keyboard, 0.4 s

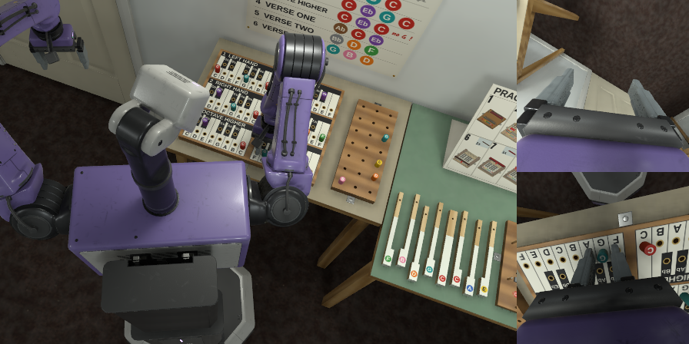R 122 1248 622, -7 98 -20, -94 0 34, 29. L -425 1036 758, 0 100 0, -100 0 -8, 94. Base. Camera 1290, 7 91 41, 100 -8 0

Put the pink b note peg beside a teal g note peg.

R> d26 r31 w8
